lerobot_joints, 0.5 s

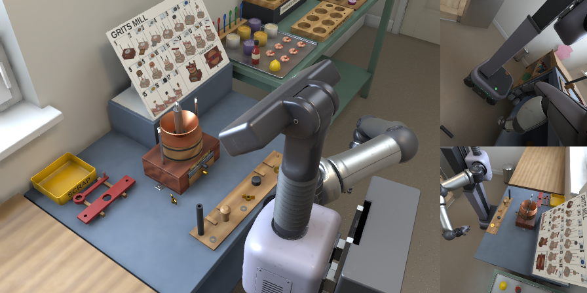R joints 79 133 61 77 -53 -88 -152, -15 -521 730, -1 -1 -100, 12 99 -1, 36, tips 13 15 105, 20 63 105, 5 64 105, -8 34 55. Torso joints 671. Base. Camera -55 506 1795, 32 -65 -69, -90 -44 -1
{"j1.pos": 79.0, "j2.pos": 132.6, "j3.pos": 60.9, "j4.pos": 77.0, "j5.pos": -52.6, "j6.pos": -88.0, "j7.pos": -152.1, "grip.pos": 45, "thumb_x.pos": 12.9, "thumb_y.pos": 14.8, "thumb_z.pos": 104.6, "index_x.pos": 19.6, "index_y.pos": 63.1, "index_z.pos": 105.1, "middle_x.pos": 4.8, "middle_y.pos": 63.8, "middle_z.pos": 105.2, "ring_x.pos": -8.2, "ring_y.pos": 33.8, "ring_z.pos": 55.2, "t1.pos": 671.3, "forward.pos": 0.0, "left.pos": 0.0, "turn_left.pos": 0.0}

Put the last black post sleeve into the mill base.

{"j1.pos": 79.7, "j2.pos": 132.5, "j3.pos": 60.3, "j4.pos": 76.7, "j5.pos": -52.9, "j6.pos": -87.8, "j7.pos": -152.2, "grip.pos": 45, "thumb_x.pos": 13.0, "thumb_y.pos": 14.6, "thumb_z.pos": 104.6, "index_x.pos": 19.6, "index_y.pos": 63.2, "index_z.pos": 105.1, "middle_x.pos": 4.8, "middle_y.pos": 63.9, "middle_z.pos": 105.1, "ring_x.pos": -8.2, "ring_y.pos": 33.8, "ring_z.pos": 55.3, "t1.pos": 617.0, "forward.pos": 0.0, "left.pos": 0.0, "turn_left.pos": 0.0}
